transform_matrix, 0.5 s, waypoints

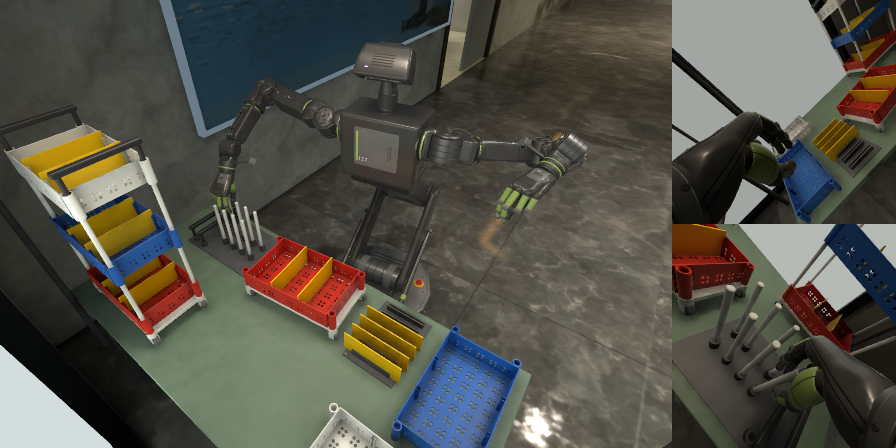R 359 -484 146, 0 1 -100, 98 21 0, 24, tips 15 27 125, 24 66 126, 6 66 126, -10 40 66, -22 39 60. L 282 452 402, 35 -17 -92, -83 40 -39, 16, tips 15 -31 124, 24 -62 125, 6 -62 125, -10 -40 66, -21 -39 59. Base. Camera 1128 451 1002, -66 -39 -64, -50 87 -2
right matrix: -0.206 0.979 0.002 0.359 0.979 0.206 0.009 -0.484 0.008 0.004 -1.000 0.146; gripper: 0.024; thumb: 0.015 0.027 0.125; index: 0.024 0.066 0.126; middle: 0.006 0.066 0.126; ring: -0.010 0.040 0.066; little: -0.022 0.039 0.060
left matrix: -0.432 -0.829 0.355 0.282 -0.902 0.399 -0.165 0.452 -0.004 -0.391 -0.920 0.402; gripper: 0.016; thumb: 0.015 -0.031 0.124; index: 0.024 -0.062 0.125; middle: 0.006 -0.062 0.125; ring: -0.010 -0.040 0.066; little: -0.021 -0.039 0.059
base: 0.000 0.000 0.000

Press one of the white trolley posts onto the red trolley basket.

right matrix: -0.206 0.979 0.004 0.359 0.979 0.206 0.000 -0.484 0.000 0.004 -1.000 0.128; gripper: 0.018; thumb: 0.015 0.033 0.125; index: 0.024 0.060 0.126; middle: 0.006 0.061 0.126; little: -0.021 0.039 0.060
left matrix: -0.440 -0.825 0.353 0.281 -0.898 0.405 -0.173 0.452 0.000 -0.393 -0.919 0.402; gripper: 0.017; thumb: 0.015 -0.030 0.124; index: 0.024 -0.063 0.125; little: -0.021 -0.039 0.058
